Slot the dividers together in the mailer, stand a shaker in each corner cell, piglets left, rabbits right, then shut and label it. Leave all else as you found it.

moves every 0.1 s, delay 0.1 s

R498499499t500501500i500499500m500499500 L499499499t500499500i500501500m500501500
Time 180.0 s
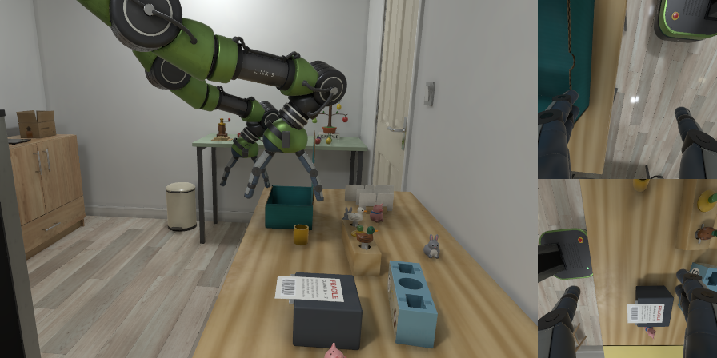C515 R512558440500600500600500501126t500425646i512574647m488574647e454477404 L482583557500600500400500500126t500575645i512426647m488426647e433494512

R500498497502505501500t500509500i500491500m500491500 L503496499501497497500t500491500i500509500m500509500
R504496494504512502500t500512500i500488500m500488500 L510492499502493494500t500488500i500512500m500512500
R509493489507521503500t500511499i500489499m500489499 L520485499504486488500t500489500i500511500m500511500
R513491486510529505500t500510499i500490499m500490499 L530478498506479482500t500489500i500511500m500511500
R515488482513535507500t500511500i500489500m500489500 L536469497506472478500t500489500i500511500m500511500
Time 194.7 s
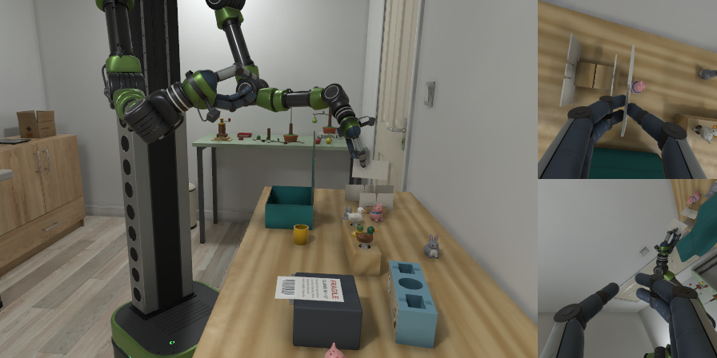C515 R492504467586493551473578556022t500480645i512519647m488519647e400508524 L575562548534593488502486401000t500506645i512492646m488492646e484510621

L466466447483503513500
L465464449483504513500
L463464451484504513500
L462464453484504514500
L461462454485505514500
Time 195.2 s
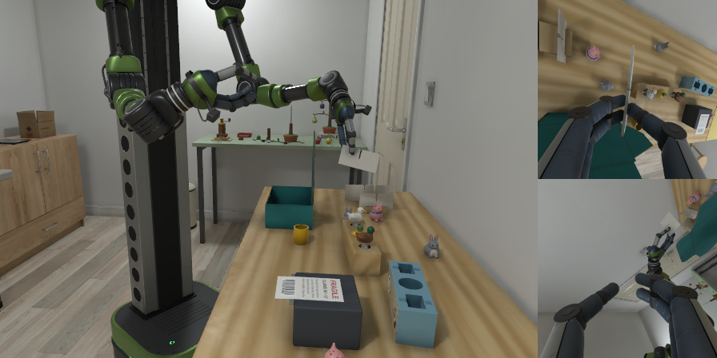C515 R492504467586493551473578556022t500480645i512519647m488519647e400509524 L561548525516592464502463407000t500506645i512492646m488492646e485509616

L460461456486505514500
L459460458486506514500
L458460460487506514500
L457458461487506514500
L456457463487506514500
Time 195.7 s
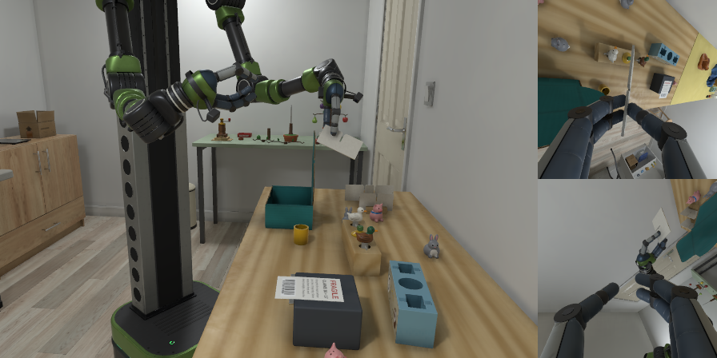C515 R492504467586493551473578556022t500480645i512519647m488519647e400509524 L544532505494583445505445416000t500506645i512492646m488492646e485507611

L455457465488507514500
L455456466488507514500
L456456467489507514500
L457458469490507513500
L460461472491507512500
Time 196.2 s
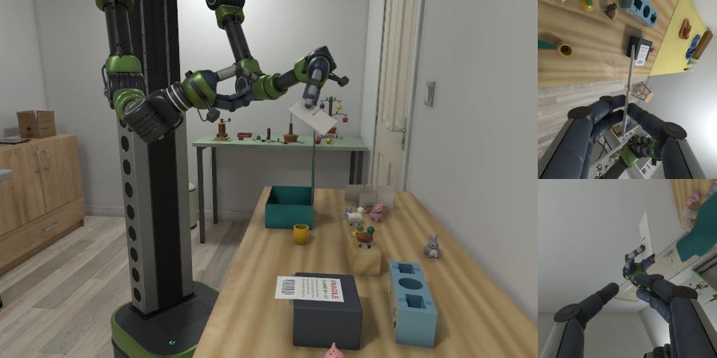C515 R492504467586493551473578556022t500480645i512519647m488519647e400509524 L525513489473570433510433426000t500506645i512492646m488492646e485505605

L469468479493505510500
L477477486495504507500
L487486493497502504500
L493493498
L498497501499500501500
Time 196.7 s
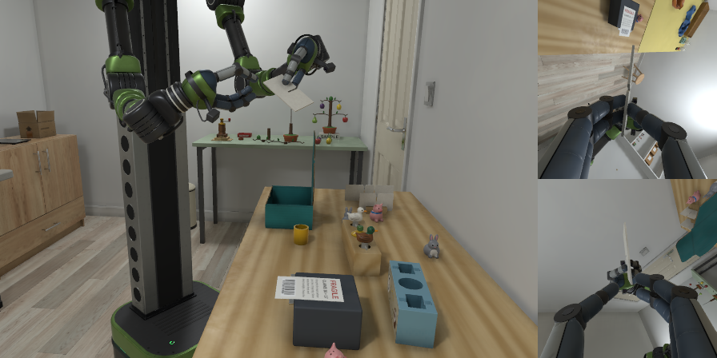C515 R492504466586493551473578556022t500480645i512519647m488519647e400509524 L512501479460559430514428432000t500506645i512492646m488492646e484503600

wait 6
L500500502t500483491m500515493
hold
hold
L500499502
hold
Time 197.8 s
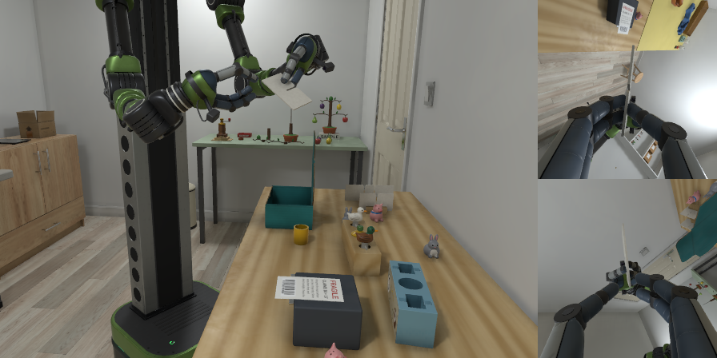C515 R492504467586493551473578556022t500480645i512519647m488519647e400509524 L512501479459558429515428432000t500506645i512492646m488492646e484503600

hold
R507499505
R514499509
R521498513
R523498515t500504500i500495500m500495500
R522497515
R519497513t500505500i500494500m500494500
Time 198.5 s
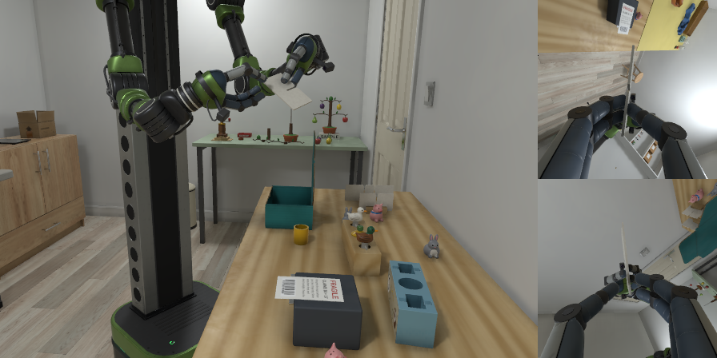C515 R498504470586493551473578556020t500481645i512518647m488518647e402508525 L512501479459558429515428432000t500506645i512492646m488492646e484503600

R512498509t500505500i500494500m500494500
Rt500505500i500494500m500494500
Rt500505500i500494500m500494500
Rt500505500i500494499m500494499
Rt500505500i500495499m500497499
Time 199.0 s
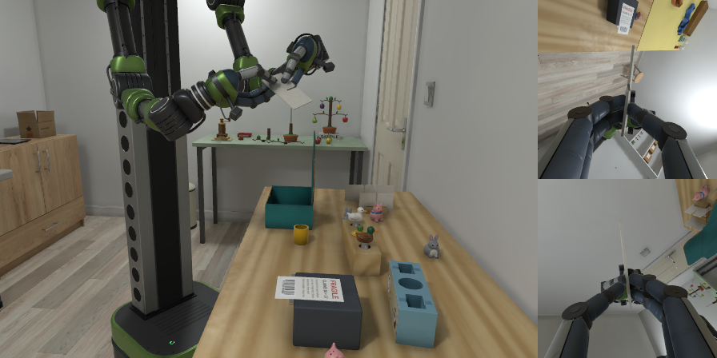C515 R503503473586493551473578556004t500488645i512509647m488510647e403509526 L512500479459558429515428432000t500506645i512492646m488492646e484503600

Rt500501500i500499499
Rt500504498i500496498m500495498
Rt500509495i500492496m500491496
Rt500512494i500489495m500489495
hold
Lt500491496i500507497m500508497
L500499502t500499500i500501500m500501500
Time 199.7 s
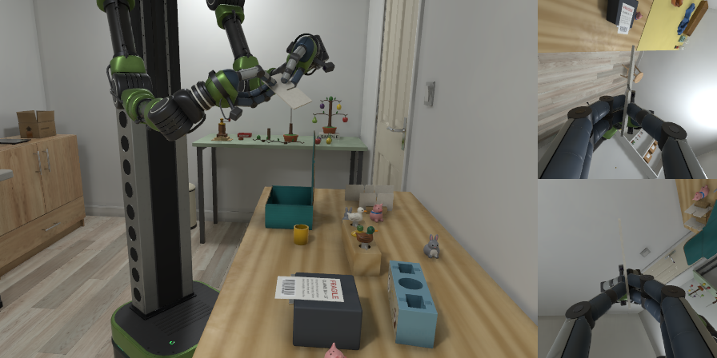C515 R503504473586493551473578556000t500492645i512507646m488507646e403509526 L512500479459558429515428432000t500506645i512492646m488492646e484503600

L500498503t500502500i500499500m500499500
Lt500503500i500498500m500497500
L502495506t500503499i500496499m500496499
L507489513t500509500i500492500m500492500
L514489522501499499500t500510500m500492500
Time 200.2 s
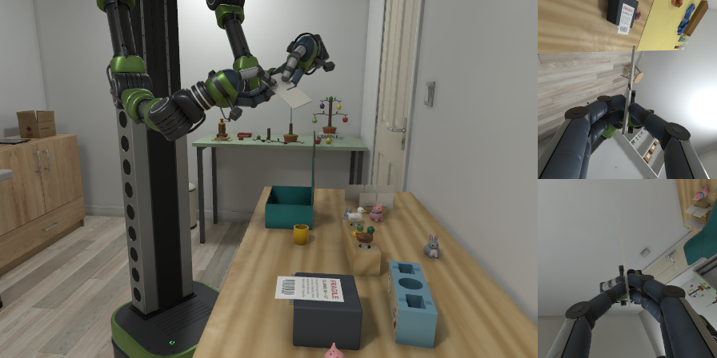C515 R503504473586493551473578556000t500492645i512507646m488507646e403509526 L512500480459558429515428432005t500510645i512488646m488488646e484503600

L523494529502498497500
L531509531504495494500i500497500
L538527531507493490500
L541542530509491488500
L542549529510491487500
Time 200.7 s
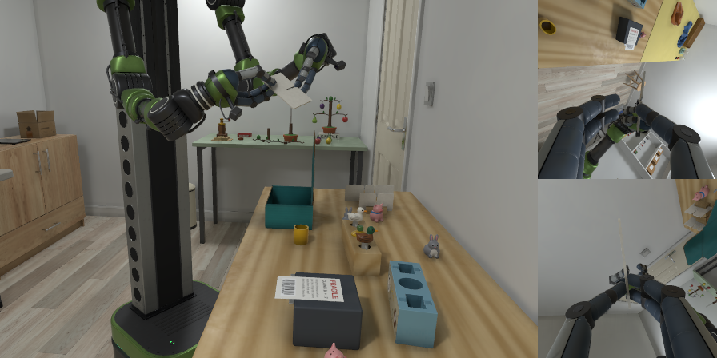C515 R503503473586493551473578556000t500492645i512507646m488507646e403509526 L524503491468565431513431429022t500520645i512481646m488481646e486505605

L541551531510491486500
L541550533511491486500
L539548536512492486500
L538548539512493486500
L536547541513493487500
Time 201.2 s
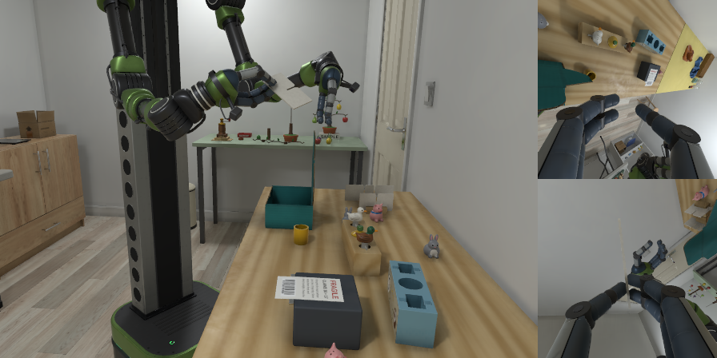C515 R503504473586493551473578556000t500492645i512507646m488507646e403509526 L542525505491579439510440421022t500520645i512481646m488481646e484508612

L534547544513494487500
L533545546514494487500
L531545548514495487500
L529544550515495488500
L527543552515496488500
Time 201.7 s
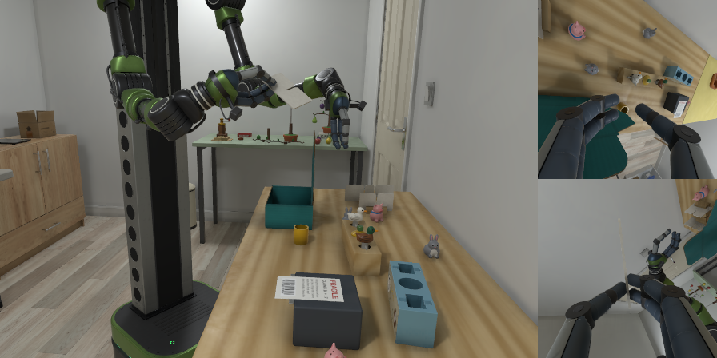C515 R503504473586493551473578556000t500492645i512507646m488507646e403509526 L557545524511589456507455411022t500520645i512481646m488481646e482510618

L525542554515497488500
L523541556516498488500
L520540558516498489500
L518538559517498490500
L515538561517499490500
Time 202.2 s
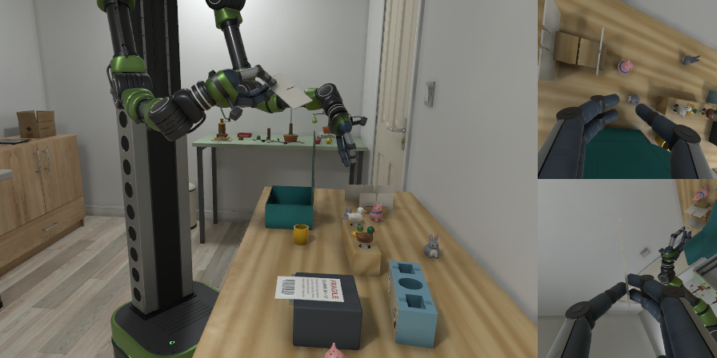C515 R503503473586493551473578556000t500492645i512507646m488507646e403508526 L568563548527594477505475403022t500520645i512481646m488481646e479512624

L513537562518500490500
L510535561518501491500
L508531559518501492500
L506525551515501494500
L504519540512501496500
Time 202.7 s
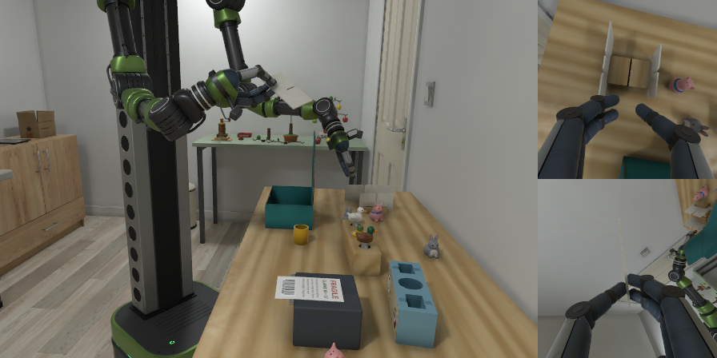C515 R503503473586493551473578556000t500492645i512507646m488507646e403508526 L573578574539592501503500400022t500520645i512481646m488481646e475514630

L502511525507500497500
L500506514504500498500
L499502506502500499500
hold
hold
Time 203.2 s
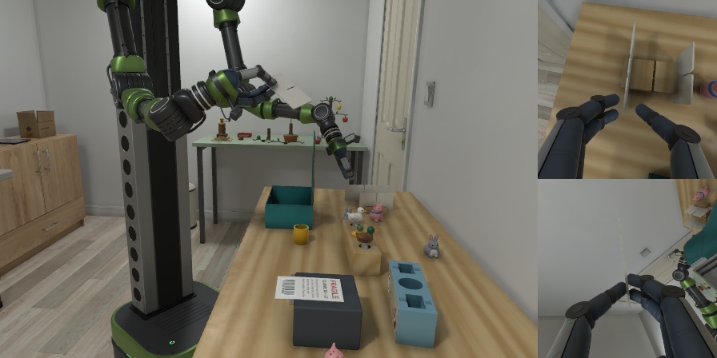C515 R503503473586493551473578556000t500492645i512507646m488507646e403508526 L574582583542590509503509400022t500520645i512481646m488481646e472515632

hold
hold
hold
L499499500
L499499499
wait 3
L502506502
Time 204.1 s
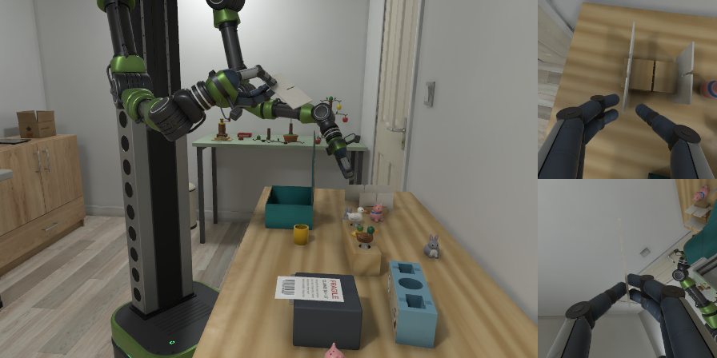C515 R503503473586493551473578556000t500492645i512507646m488507646e403508526 L574582582542590509503509400022t500520645i512481646m488481646e473514632

L506514503
L509521503
L511523503t500496500i500504500m500504500
L511522503t500495500
L509519503i500505500m500504500
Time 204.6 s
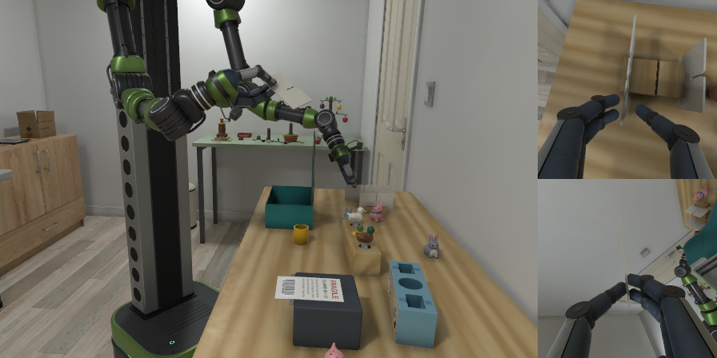C515 R503504473586493551473578556000t500492645i512507646m488507646e403508526 L577589583542590509502509400018t500518645i512483646m488483646e476514630

L505512502t500495500i500505500m500505500
Lt500495500i500505500
L500501501t500495500i500505500m500505500
Lt500495500i500505500m500505500
Lt500495500i500505500m500505500
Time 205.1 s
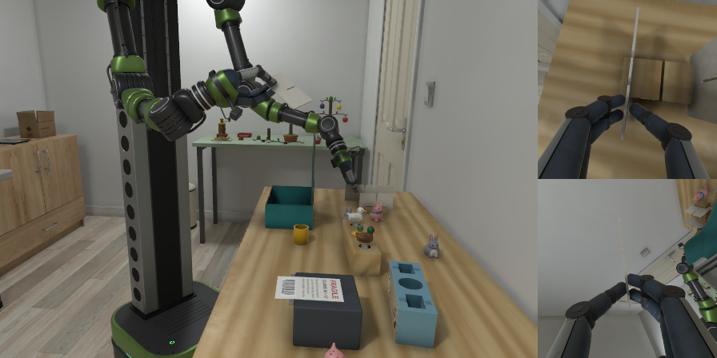C515 R503503473586493551473578556000t500492645i512507646m488507646e403508526 L579593584542590509503509400004t500511645i512490647m488489646e480513629

Lt500495500i500505500m500505500
Lt500497499i500502499m500502499
Lt500490495i500508496m500508496
Lt500484490i500513493m500513493
Lt500482490i500514493m500514493
R499502503497500502500 L499495501i500515493m500514493
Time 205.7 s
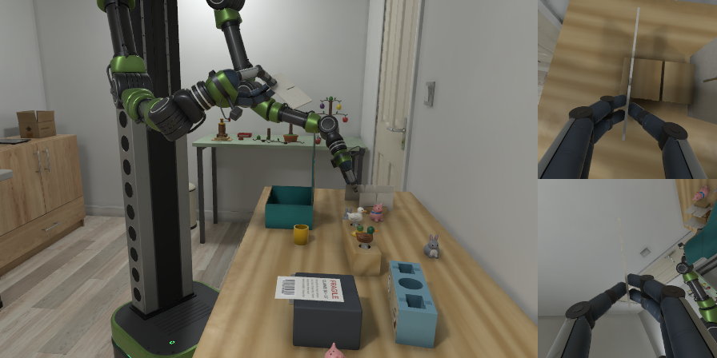C515 R503504473586493551473578556000t500492645i512507646m488507646e403508526 L579593584542590509503509400000t500507645i512492646m488492646e480513629

R499509507492499504500 L499487501m500514494
R500519512484497508500 L499477501
R500529518476495511500 L499468500
R500536522470493514500 L495460501500501500500
R501541524466491515500 L489452501500504499500
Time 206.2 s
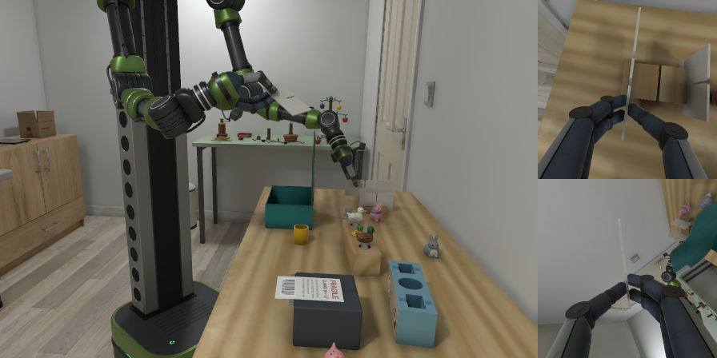C515 R503509476584507553466584543000t500492645i512507646m488507646e403509526 L579587584542590509502509400000t500507645i512493646m488492646e478513630

R501544525464488516500 L480446501501509497500
R501545526463487516500 L468442502501514495500
R500545526464485516500 L459441502502518494500
R500545526464484516500 L453440503503521492500
R500545526465483516500 L450441502503523491500
